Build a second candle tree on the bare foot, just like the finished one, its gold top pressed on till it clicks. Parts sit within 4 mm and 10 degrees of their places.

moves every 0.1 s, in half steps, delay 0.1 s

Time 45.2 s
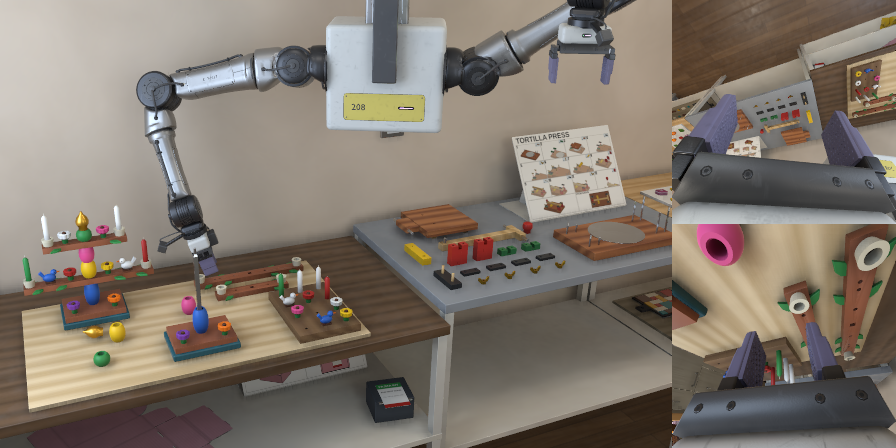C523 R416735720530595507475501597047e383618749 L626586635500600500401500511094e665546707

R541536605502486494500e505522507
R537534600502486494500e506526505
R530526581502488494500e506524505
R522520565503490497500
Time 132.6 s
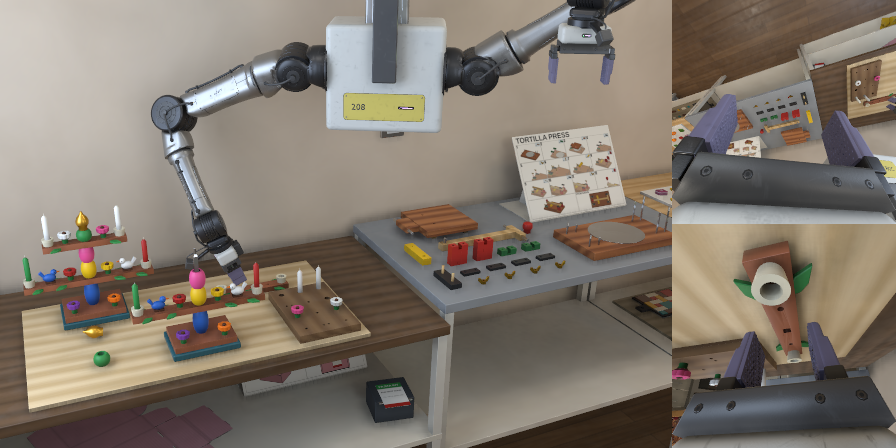C523 R431748729535593515461500592049e390636758 L626587635500600500401500511094e665546707

R502540501
R500534500500500500477
R499520502
R500508500
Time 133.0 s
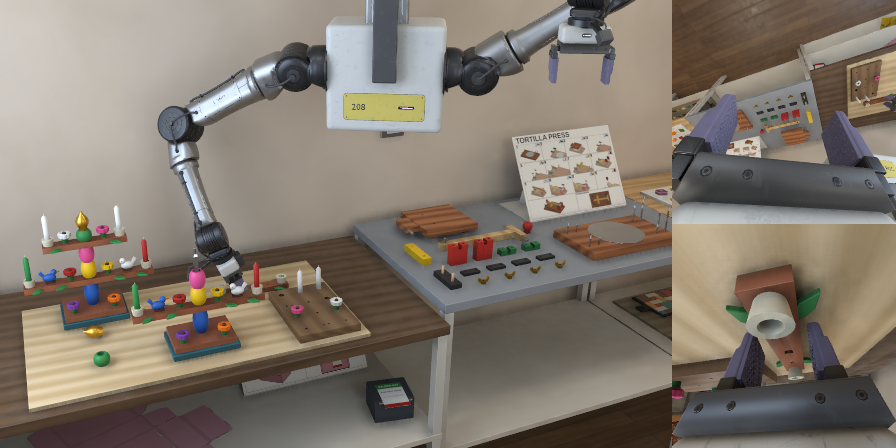C523 R432757730534593515461499592049e393644759 L626586635500600500401500511094e665546707

hold
R500502500
hold
hold
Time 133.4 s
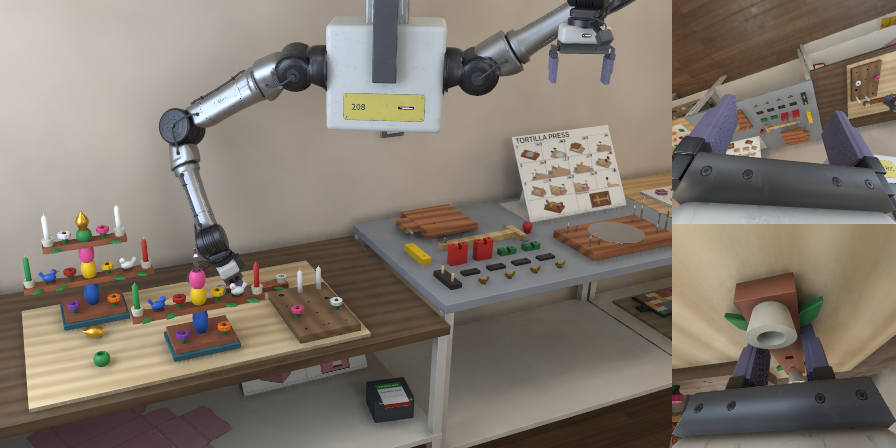C523 R432758729534593515461500592036e394645759 L626586635500600500401500511094e665546707

hold
hold
R498486499
R499466494
R498444483
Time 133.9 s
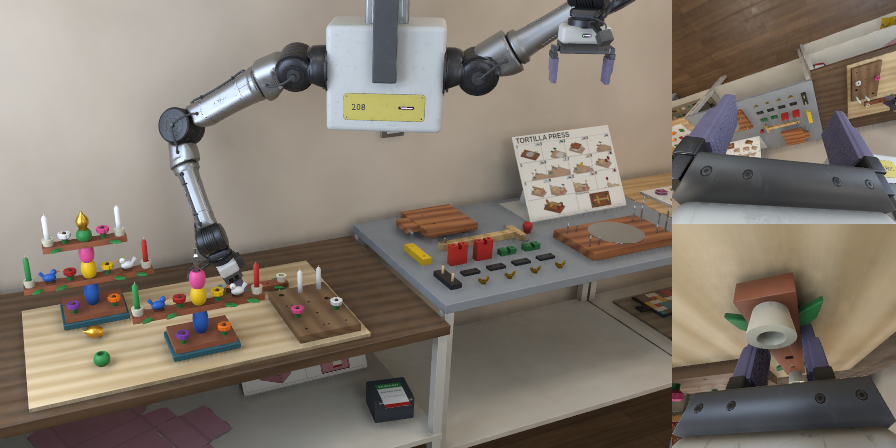C523 R432756729534593515461500592036e394644759 L626586635500600500401500511094e665546707

R496428471
R493416455500500500500
R491408441
R492406434500500500500
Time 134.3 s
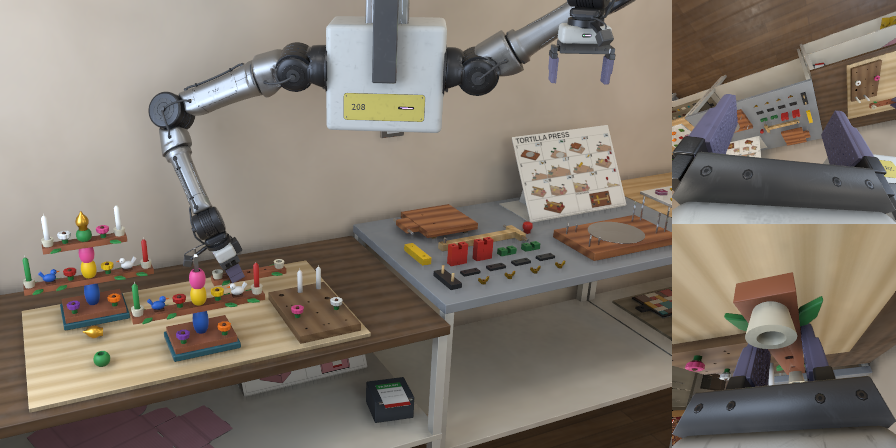C523 R431740722534593515461500592036e388633756 L626586635500600500401500511094e665546707

R492406434
R492406434500500500500
R492406434
R492408434500500500500
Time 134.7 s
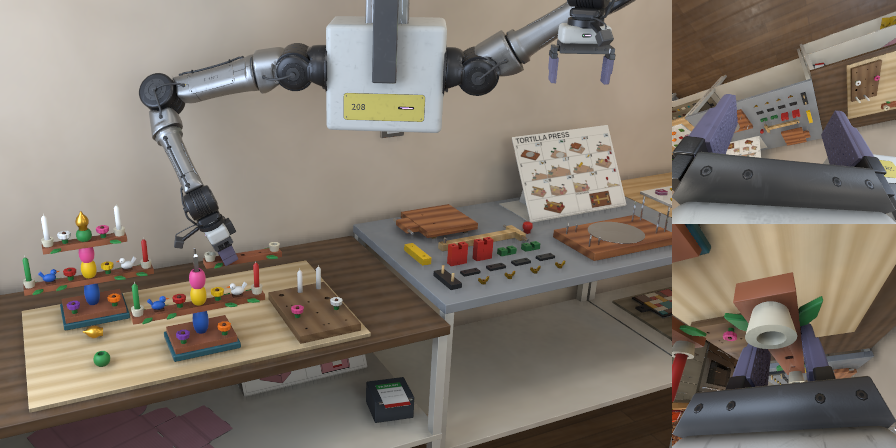C523 R429720708533593515461499592036e384621752 L626586635500600500401500511094e665546707

R492408434499500502500
R490408433
R490410433
R490420427500502500500
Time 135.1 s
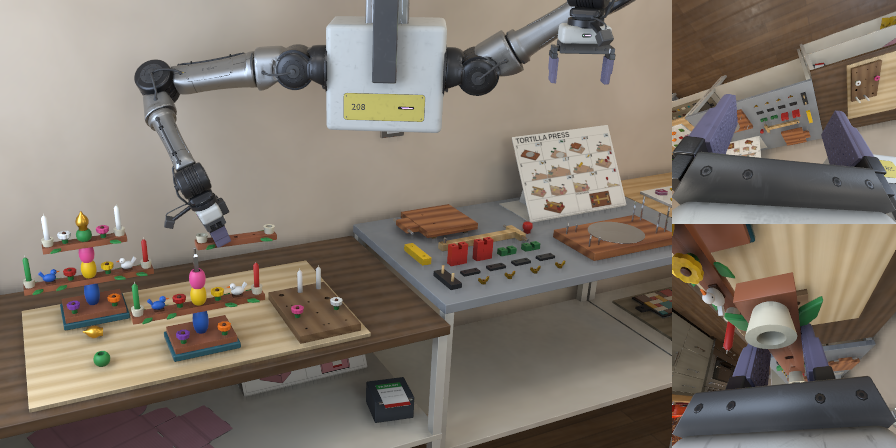C523 R427700694532594514461499592036e382612748 L626586635500600500401500511094e665546707

R489434419500504500500
R486454406500506500500
R482470395500508500500
R480482391500510500500
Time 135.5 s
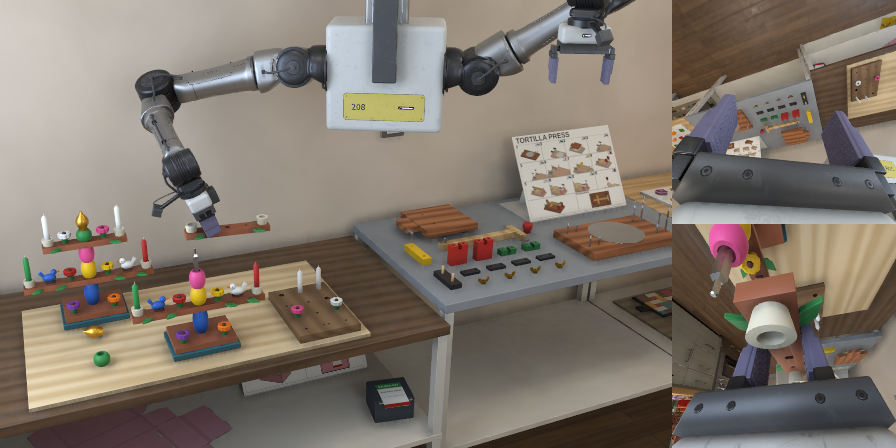C523 R424688676532594513464499593036e383618744 L626587635500600500401500511094e665546707

R479486390499508502500
R472490395498502499500
R467494401500496497500
R465496423501492496500
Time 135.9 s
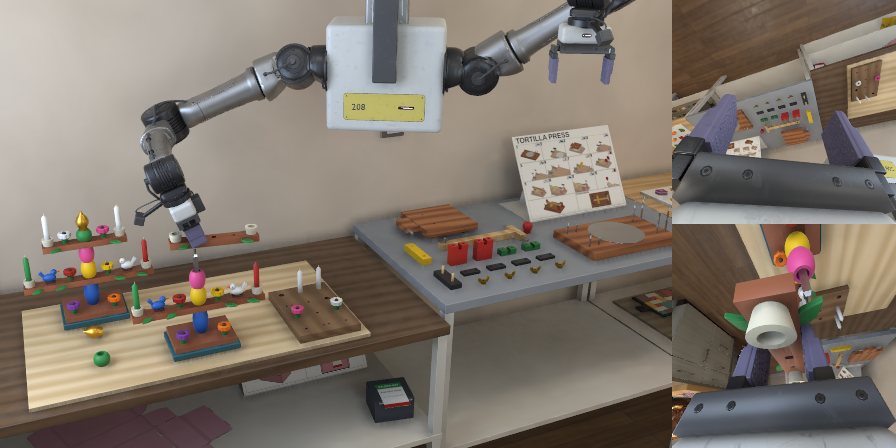C523 R419685653533594512467500594036e389635730 L626586635500600500401500511094e665546707

R470498445501490496500
R480500471501492498500
hold
hold
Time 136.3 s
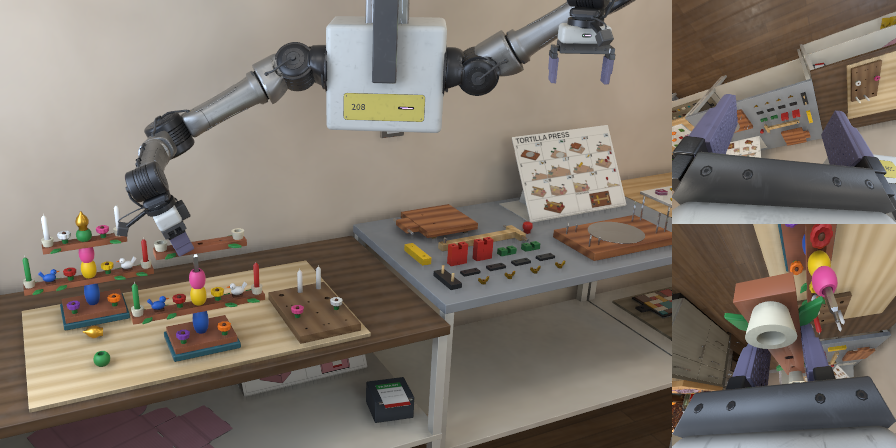C523 R414684643534593515462500592036e394639718 L626586635500600500401500511094e665546707

hold
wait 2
R497500500
hold
hold
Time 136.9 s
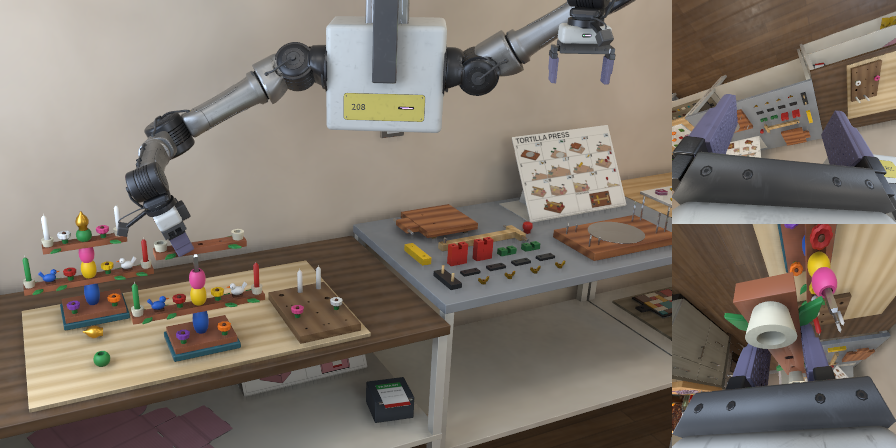C523 R414685643534593515462499592036e394639718 L626586635500600500401500511094e665546707

hold
R493500515500500497500
R486502533
R478502552
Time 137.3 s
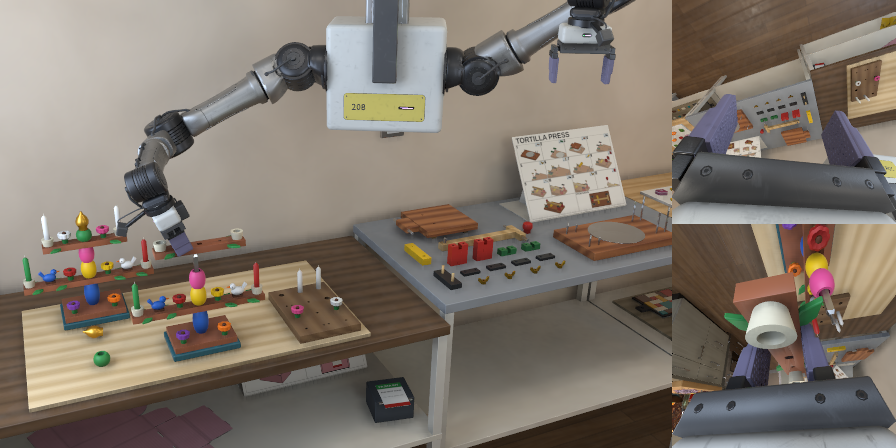C523 R413685645535593515462500592036e393639719 L626586635500600500401500511094e665546707

R475504559
R476508555501498498500
R482512542
R490516525
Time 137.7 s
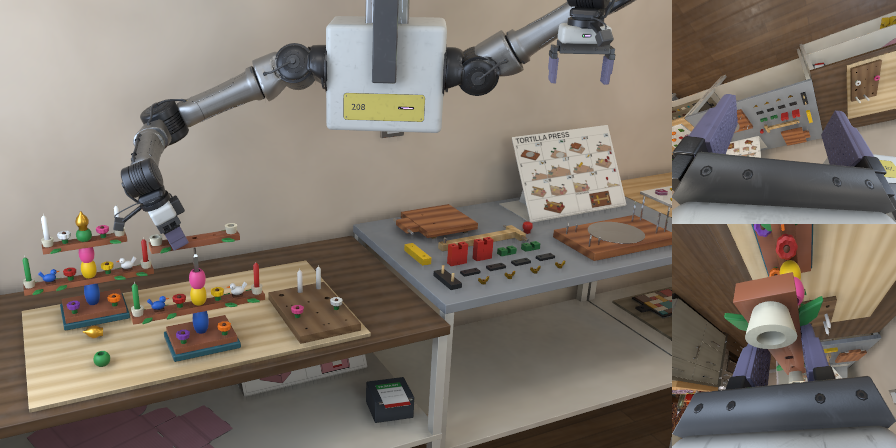C523 R408687657535593515461500592036e389634730 L626587635500600500401500511094e665546707

R494522513
R499526504
R500528500
R500530500
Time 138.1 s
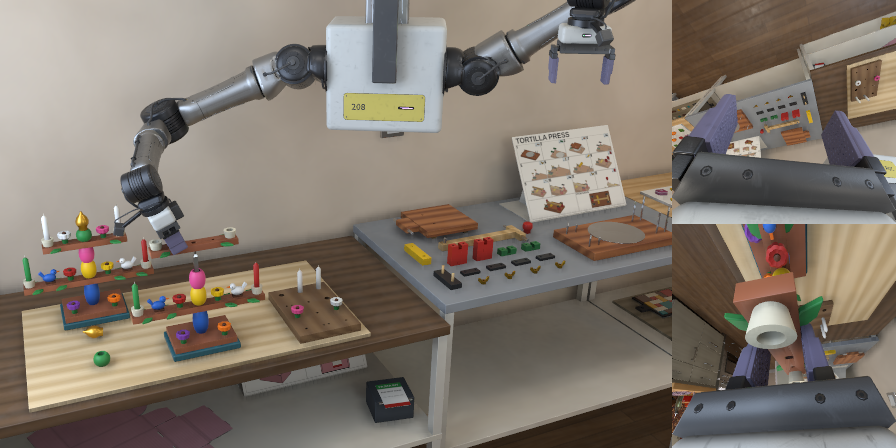C523 R407692659535592515461500592036e388634733 L626586635500600500401500511094e665546707

R497532500
R500536500
R498540499
R498538499
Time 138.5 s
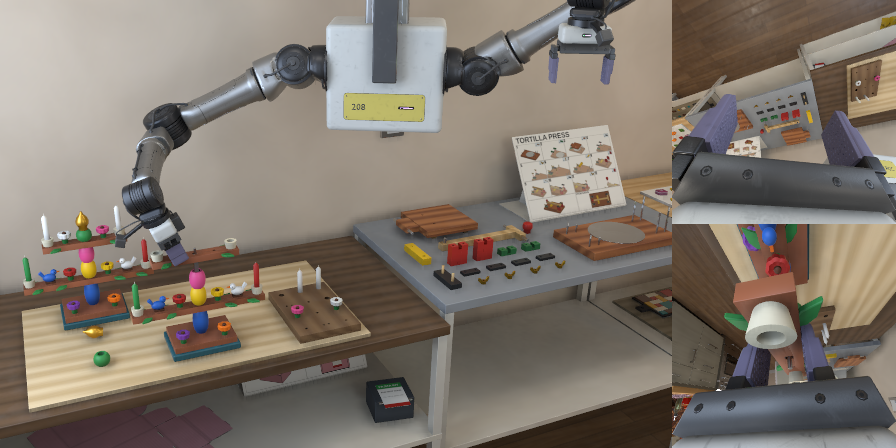C523 R407700659535592515461500592036e390637732 L626586635500600500401500511094e665546707

R500534500499500502513
R500522500
R500510500
R498500499501500498500
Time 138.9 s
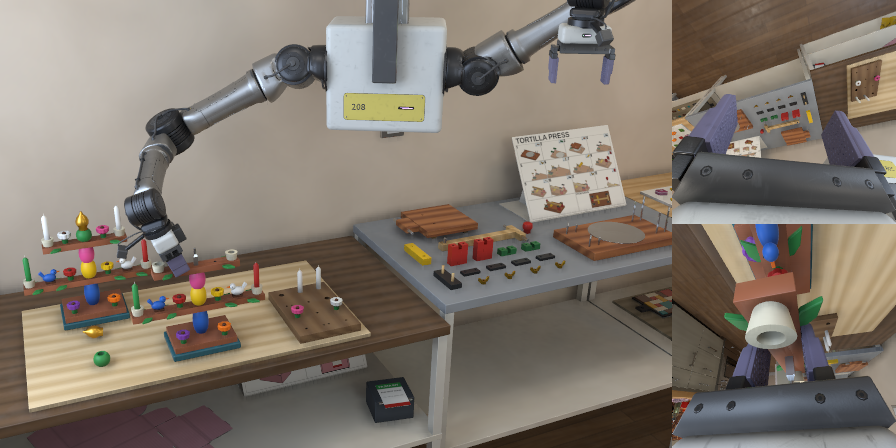C523 R407706659534593514461500592036e391641731 L626586635500600500401500511094e665546707

hold
hold
hold
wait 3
R500486500
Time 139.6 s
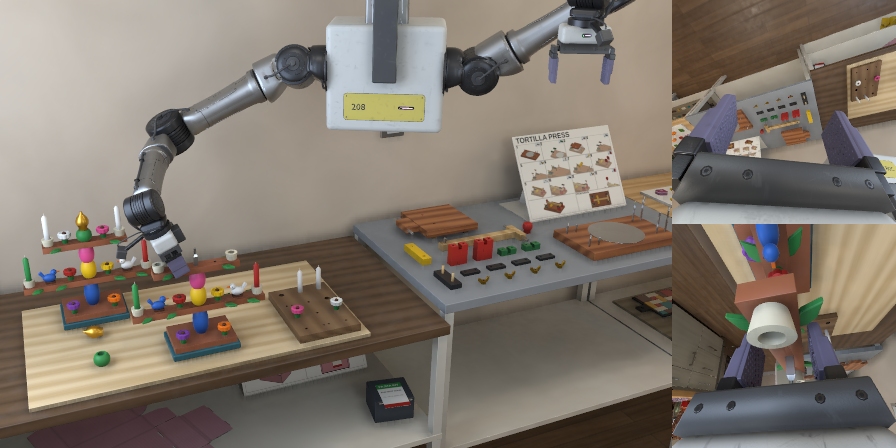C523 R407706659535593515461500592049e392641731 L626586635500600500401500511094e665546707

R503472503499498502500
R515462510499490504500
R535462521498484506500
R562466532495476509500
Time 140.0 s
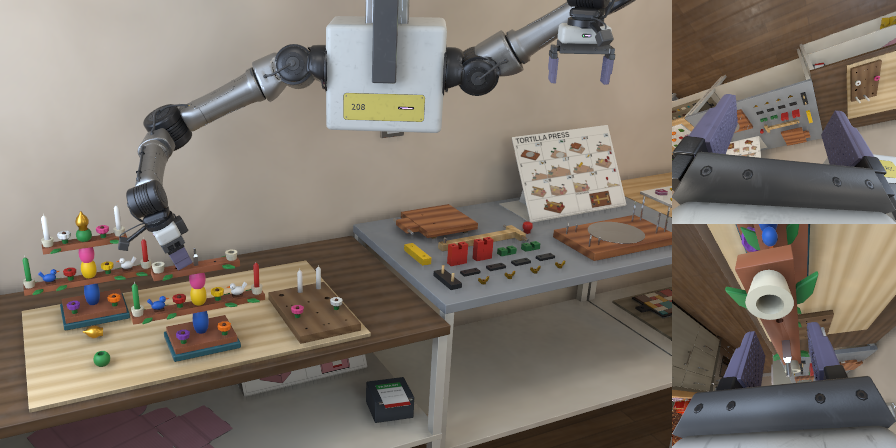C523 R409700660532593516457500590049e390638732 L626587635500600500401500511094e665546707

R580472542494470511500
R593480544491470511500
R597486545491472511500
R598494544492476509500
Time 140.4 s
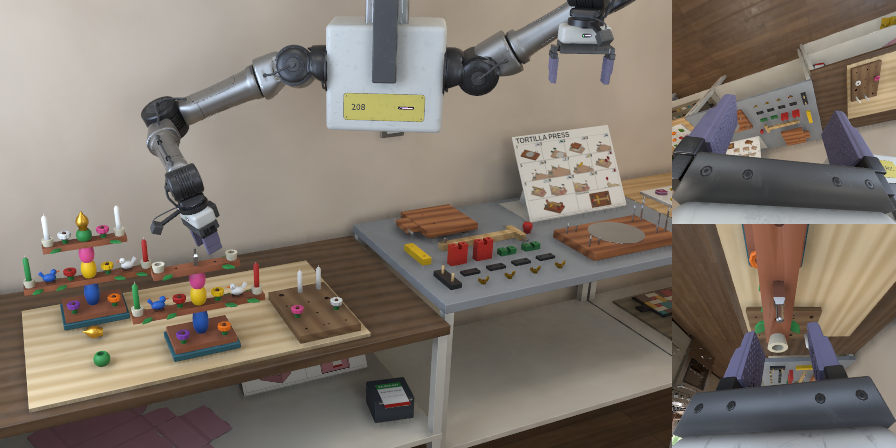C523 R427694669521596516439500579049e388634736 L626586635500600500401500511094e665546707

R600500542492480509500
R598512538492482506500
R590526535492482506500
R577548529492480506500
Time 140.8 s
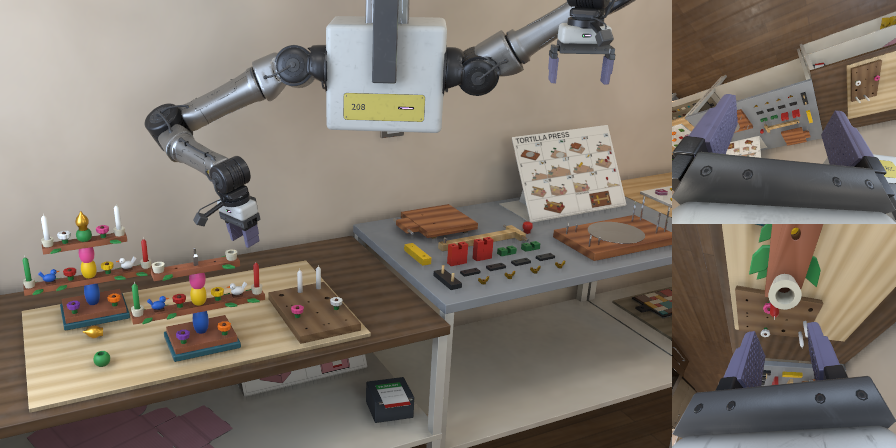C523 R447695678512598513428500569049e390639736 L626587635500600500401500511094e665546707

R566568523492480506500
R557586518493480505500
R551594516493480505500
R549600516492480506500
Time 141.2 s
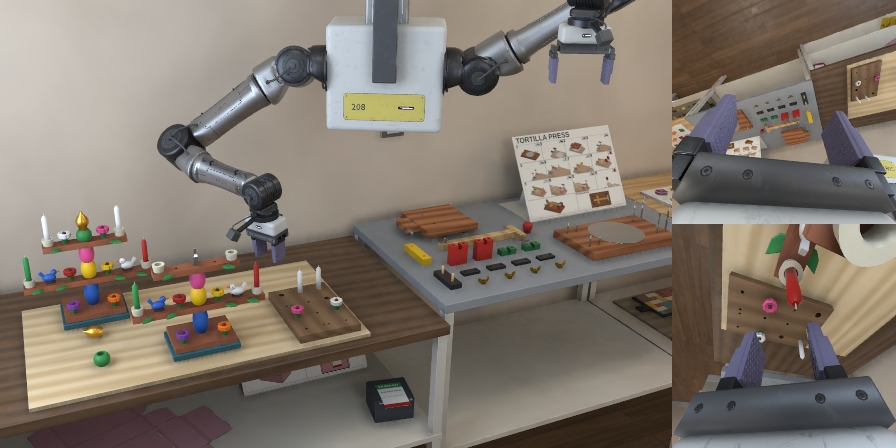C523 R461711683506599509418500558049e398652734 L626586635500600500401500511094e665546707

R547598515491480505500
R547596515492480504500
R543590514492480504500
R537576512493482502500
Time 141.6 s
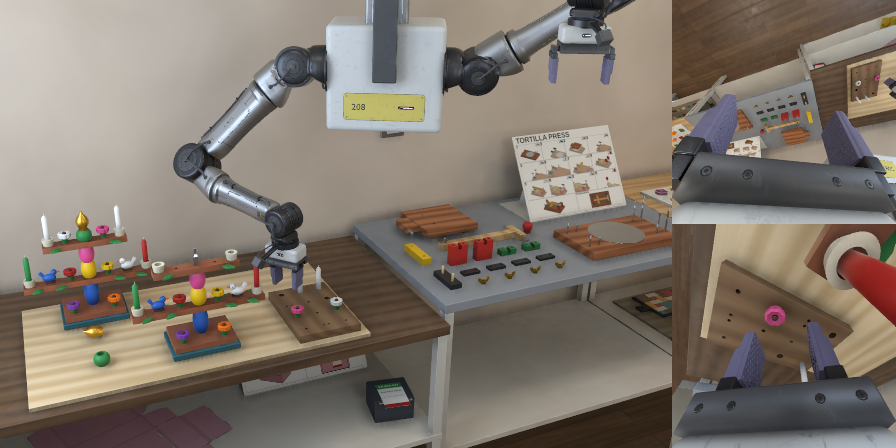C523 R471732686502600503411500545049e407664734 L626586635500600500401500511094e665546707

R526556509496488502500
R513530503496494502500
hold
R499500502500500500500
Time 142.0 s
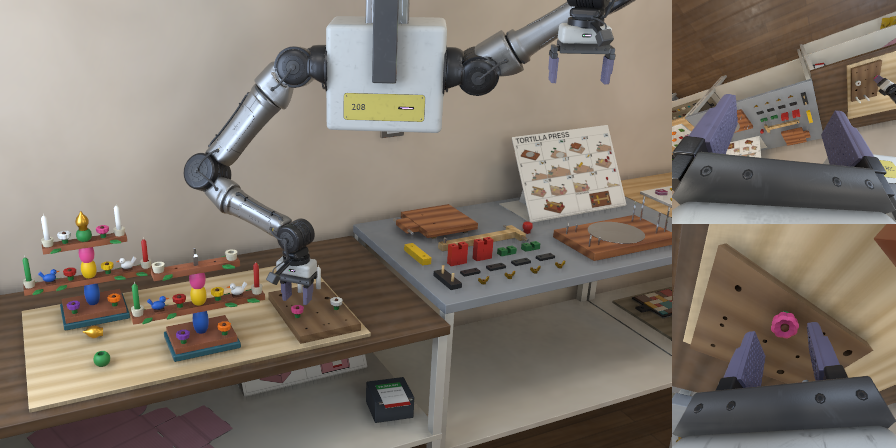C523 R476742687500600500407500538049e414670734 L626586635500600500401500511094e665546707

hold
R500500500
R500510500
R499522502
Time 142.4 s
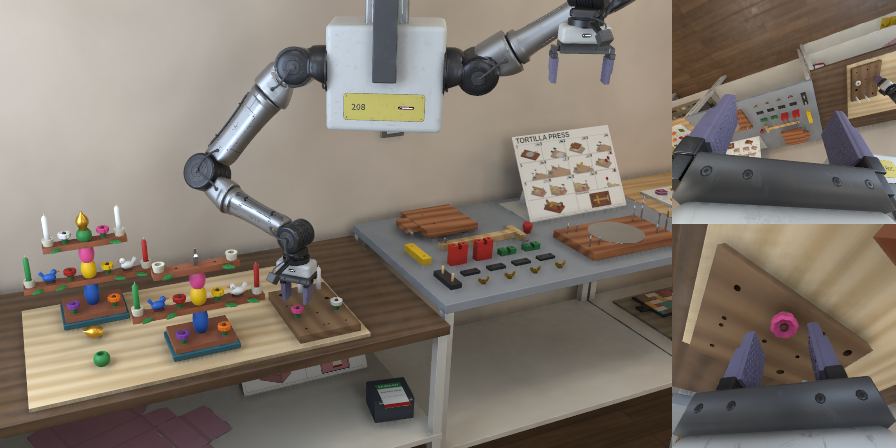C523 R476742687500600500408500538049e414670734 L626586635500600500401500511094e665546707

R499530502
R500532500
R500528500
R502522501500500500480
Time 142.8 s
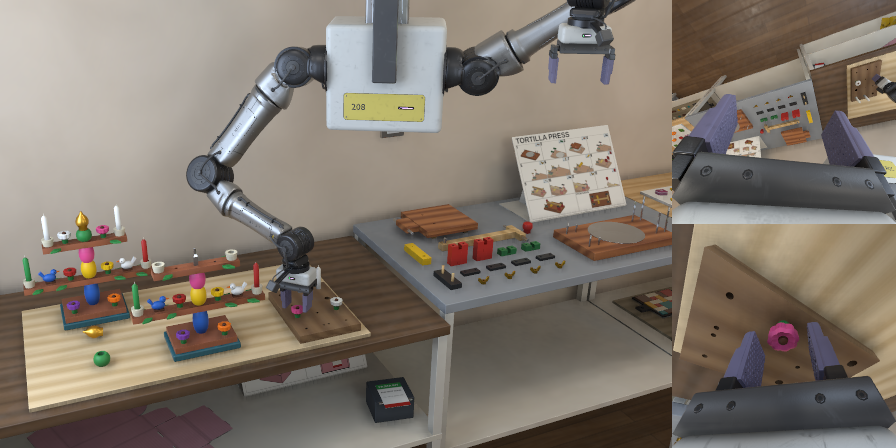C523 R476748687500600500407500538049e415672734 L626586635500600500401500511094e665546707

R499516502
R500508500
hold
hold
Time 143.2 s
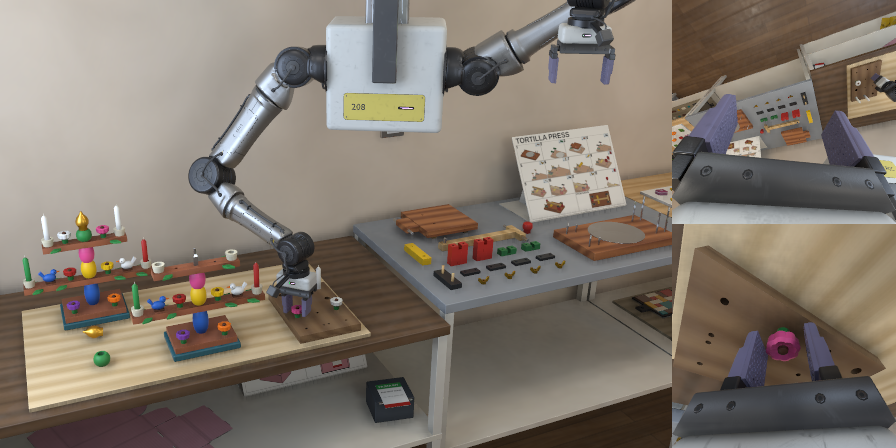C523 R475751688500600500407500538038e417673734 L626586635500600500401500511094e665546707

hold
hold
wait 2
R500486500
R500470500
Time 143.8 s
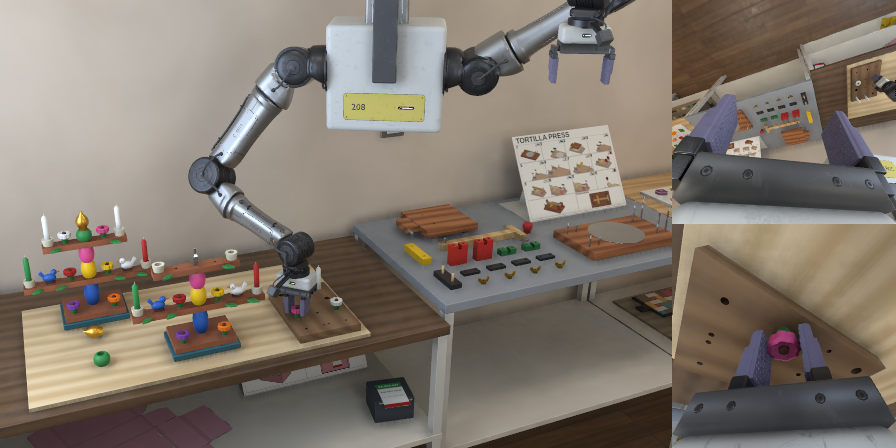C523 R476751688500600500407500538032e417673734 L626586635500600500401500511094e665546707

R498454499e486490504
R497440497
R486424491501504498500
R474412481503510500500
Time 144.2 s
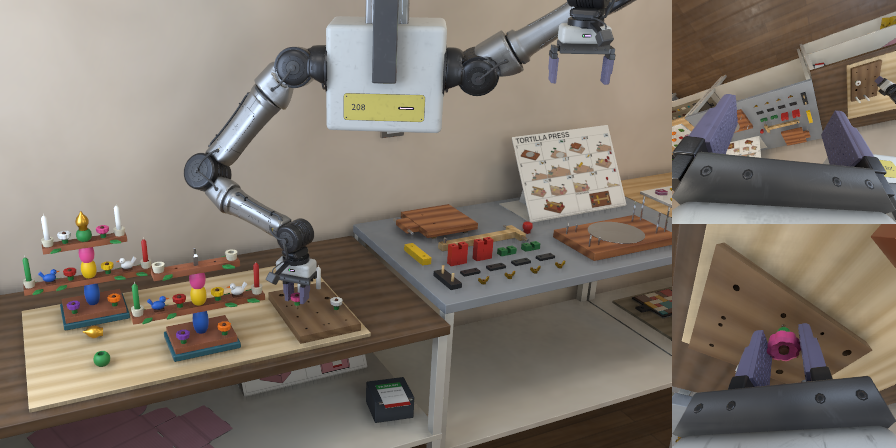C523 R475740687500600500408500538032e414671735 L626587635500600500401500511094e665546707

R465402474504514498500
R462396474504516498500
R459394472504516498500
R459392472504516498500
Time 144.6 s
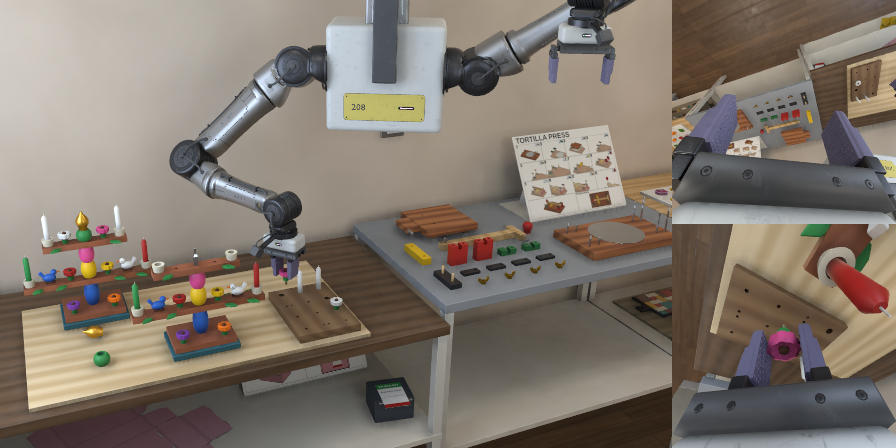C523 R468719682502600502412500548032e405662733 L626586635500600500401500511094e665546707

R457392470504518498500
R453398472504520498500e468452492
R442412473503526500500
R429428476500534500500
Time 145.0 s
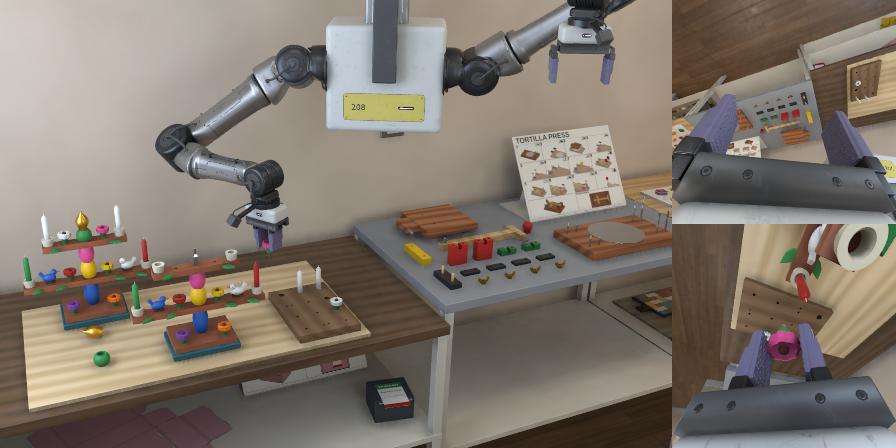C523 R458696676504600504419500559032e397651730 L626586635500600500401500511094e665546707

R410450478497544503500
R396470482496552505500
R397496484496550505500
R410516484496542505500
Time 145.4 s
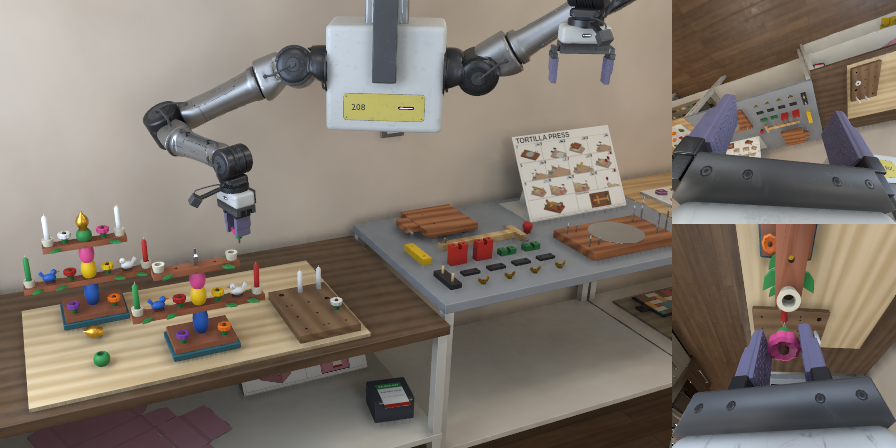C523 R439687672502600502444500583032e389637735 L626586635500600500401500511094e665546707

R433532487499530504500
R458538492500520503500
R481526495
R494510498
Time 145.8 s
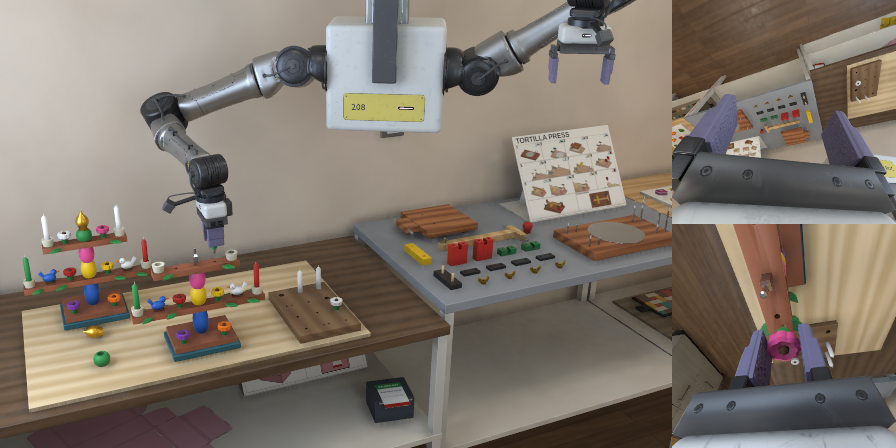C523 R426693670501600501461499592032e387632739 L626586635500600500401500511094e665546707

hold
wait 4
R503498500
hold
hold
